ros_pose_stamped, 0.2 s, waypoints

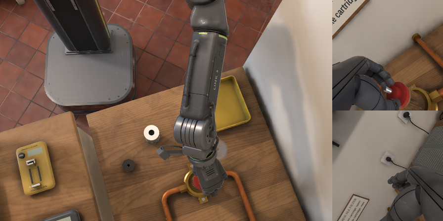R 494 13 444, 39 92 -3, 86 -38 -35, 81, tips 13 -10 103, 18 89 104, 3 90 105, -11 90 102, -24 88 86. L 629 457 144, 0 0 -100, -91 -41 0, 23, tips 13 -21 104, 20 -56 105, 5 -56 105, -8 -34 55, -18 -33 50. Base. Camera 656 367 960, -25 1 -97, 4 100 0
right_pose: {position: {x: 0.4943, y: 0.0125, z: 0.4443}, orientation: {x: -0.659, y: -0.280, z: -0.504, w: 0.482}}
right_gripper: {position: 0.0806}
right_thumb: {thumb_x: 0.0125, thumb_y: -0.0103, thumb_z: 0.1033}
right_index: {index_x: 0.0178, index_y: 0.0890, index_z: 0.1043}
right_middle: {middle_x: 0.0033, middle_y: 0.0896, middle_z: 0.1053}
right_ring: {ring_x: -0.0106, ring_y: 0.0899, ring_z: 0.1022}
right_little: {little_x: -0.0236, little_y: 0.0879, little_z: 0.0858}
left_pose: {position: {x: 0.6295, y: 0.4572, z: 0.1439}, orientation: {x: 0.839, y: -0.545, z: 0.000, w: 0.000}}
left_gripper: {position: 0.0228}
left_thumb: {thumb_x: 0.0130, thumb_y: -0.0205, thumb_z: 0.1041}
left_index: {index_x: 0.0197, index_y: -0.0559, index_z: 0.1049}
left_middle: {middle_x: 0.0054, middle_y: -0.0559, middle_z: 0.1052}
left_ring: {ring_x: -0.0083, ring_y: -0.0338, ring_z: 0.0548}
left_little: {little_x: -0.0179, little_y: -0.0329, little_z: 0.0497}
base: {forward: 0.0000, left: 0.0000, turn_left: 0.000}

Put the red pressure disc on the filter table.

right_pose: {position: {x: 0.4946, y: 0.0122, z: 0.4442}, orientation: {x: -0.659, y: -0.280, z: -0.505, w: 0.482}}
left_pose: {position: {x: 0.6297, y: 0.4572, z: 0.1414}, orientation: {x: 0.839, y: -0.545, z: 0.001, w: -0.001}}
left_gripper: {position: 0.0164}
left_thumb: {thumb_x: 0.0130, thumb_y: -0.0235, thumb_z: 0.1041}
left_index: {index_x: 0.0197, index_y: -0.0519, index_z: 0.1050}
left_middle: {middle_x: 0.0054, middle_y: -0.0509, middle_z: 0.1051}
left_ring: {ring_x: -0.0083, ring_y: -0.0331, ring_z: 0.0553}
left_little: {little_x: -0.0170, little_y: -0.0329, little_z: 0.0502}
base: {forward: -0.0001, left: 0.0000, turn_left: 0.000}
